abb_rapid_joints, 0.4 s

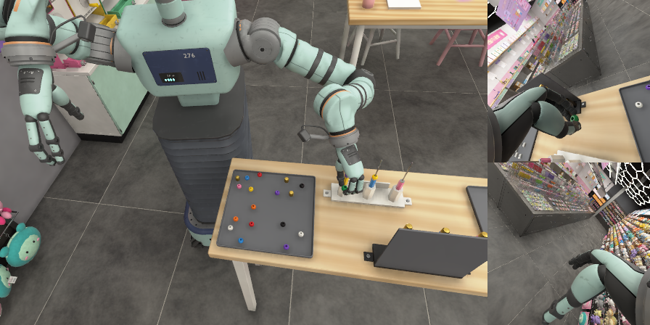R joints 138 56 -89 88 -112 99 -149, 527 -84 1251, 0 0 -100, 100 0 0, 81, tips 13 -10 103, 18 89 104, 3 90 105. L joints 17 65 11 123 86 -120 92, 451 424 962, 0 0 -100, -89 -46 0, 10, tips 13 -28 105, 20 -52 105, 5 -50 106. Torso joints 216. Base. Camera 866 248 1592, -62 -9 -78, -3 100 -9
T_ROB_R: MoveAbsJ [138.2,56.2,-89.3,88.3,-111.8,98.6,-148.7], vmax, fine, tool0;
T_ROB_R: g_MoveTo 80.6;
T_ROB_R: Set_thumb [12.6,-10.3,103.3];
T_ROB_R: Set_index [17.8,89.0,104.3];
T_ROB_R: Set_middle [3.4,89.6,105.3];
T_ROB_L: MoveAbsJ [17.0,64.6,11.0,123.4,85.9,-120.5,92.4], vmax, fine, tool0;
T_ROB_L: g_MoveTo 10.1;
T_ROB_L: Set_thumb [13.1,-28.3,104.6];
T_ROB_L: Set_index [19.9,-51.8,105.3];
T_ROB_L: Set_middle [5.4,-50.3,105.6];
Set_torso [216.1];
Set_base [0.0,0.0,0.0];

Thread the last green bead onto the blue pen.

T_ROB_R: MoveAbsJ [138.3,56.2,-89.3,88.1,-111.8,98.6,-148.8], vmax, fine, tool0;
T_ROB_L: MoveAbsJ [5.8,64.5,34.9,120.1,98.4,-120.0,70.7], vmax, fine, tool0;
T_ROB_L: g_MoveTo 7.8;
T_ROB_L: Set_thumb [13.1,-30.3,104.6];
T_ROB_L: Set_index [19.9,-51.3,105.2];
T_ROB_L: Set_middle [5.4,-49.8,105.4];
